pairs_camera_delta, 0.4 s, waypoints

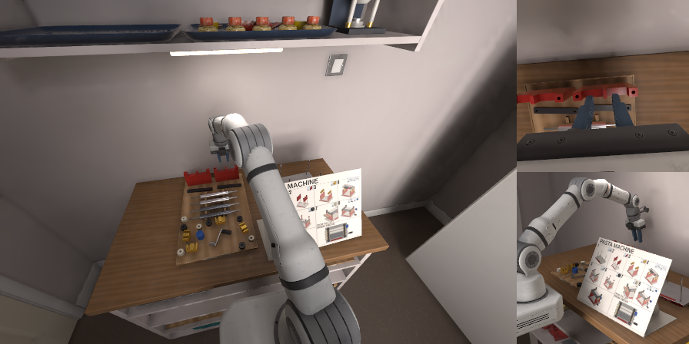R -178 -66 962, -5 59 80, 98 -14 16, 28. Base. Camera 1608, 0 -74 -67

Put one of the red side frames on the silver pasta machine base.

position x=+2 y=+42 z=+39 rotation rx=+0.0 ry=+0.3 rz=-0.4 | base forward=+0 left=+0 turn_left=+0.0
